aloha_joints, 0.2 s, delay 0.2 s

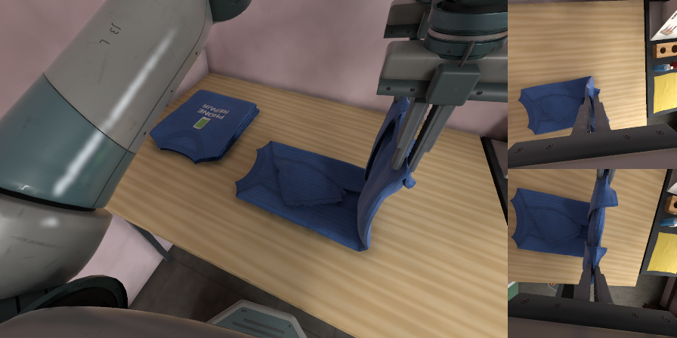R joints 125 33 -94 124 -56 96 -81, 410 -152 275, -3 -17 -98, -17 -97 17, 8. L joints 114 -6 -96 62 121 -86 58, 608 -181 275, -4 -17 -98, -17 -97 17, 8. Torso joints 607. Base. Head 15 50. Camera 129 18 527, 62 17 -77, 26 -97 0
[1.993, -0.106, -1.668, 1.074, 2.104, -1.503, 1.008, 0.06, 2.179, 0.571, -1.646, 2.166, -0.975, 1.677, -1.416, 0.06, 0.607, 0.000, 0.000, 0.000, 0.261, 0.872]

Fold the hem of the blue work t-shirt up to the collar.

[1.991, -0.111, -1.665, 1.071, 2.101, -1.498, 1.007, 0.05, 2.179, 0.575, -1.646, 2.168, -0.975, 1.680, -1.413, 0.05, 0.607, 0.000, 0.000, 0.000, 0.261, 0.872]
